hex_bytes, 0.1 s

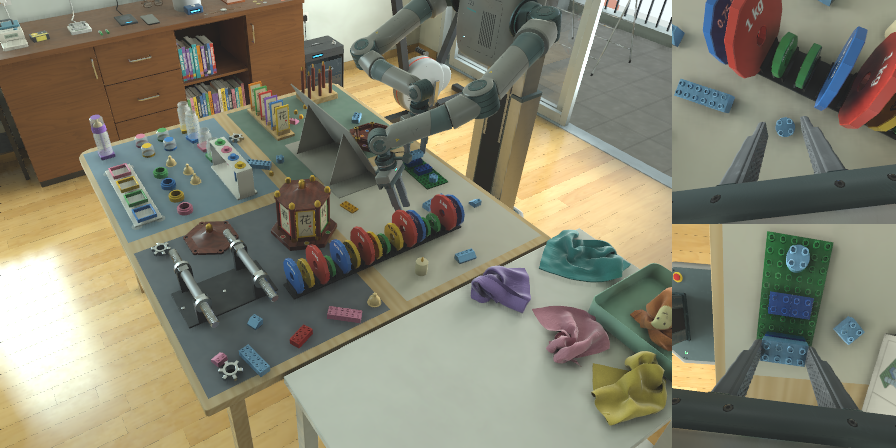R 299 1186 1857, 0 100 0, -88 0 -48, 63. L 224 1191 1518, 35 93 -15, -41 1 -91, 48. Base. Camera 2024, 0 64 77, 100 0 0

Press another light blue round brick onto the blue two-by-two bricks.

80980782A80080080096B7E98018558027EB7E59F2800800800
